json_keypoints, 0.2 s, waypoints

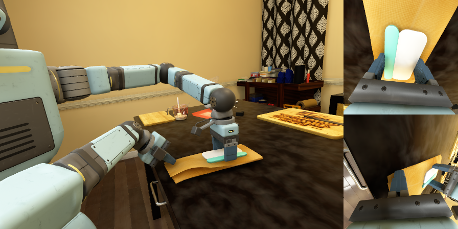R 363 368 16, 41 56 -72, 42 59 69, 0. L 530 442 33, 0 0 -100, -64 77 0, 68. Camera 645 -96 310, -47 85 -24, 88 46 -10
{"right": {"points": [314.1, 301.4, 102.8, 359.2, 362.2, 9.1, 367.6, 373.9, 22.9]}, "left": {"points": [529.9, 442.0, 153.4, 501.7, 475.6, 33.3, 558.3, 407.8, 33.6]}}

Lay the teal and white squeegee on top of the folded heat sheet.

{"right": {"points": [316.4, 303.0, 94.3, 360.5, 362.6, -0.6, 369.0, 374.5, 12.9]}, "left": {"points": [531.2, 442.9, 138.4, 497.5, 482.8, 18.3, 565.0, 402.0, 18.6]}}
